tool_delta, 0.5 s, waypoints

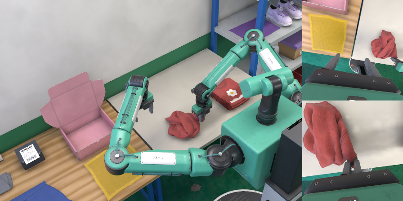R 156 1387 1289, 0 100 1, 81 0 58, 8. L -147 1179 1147, 0 100 1, 82 0 57, 80. Base. Camera 2243, -6 69 73, 100 9 0

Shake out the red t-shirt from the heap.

R531485403500510494501 L500500500 B500500500
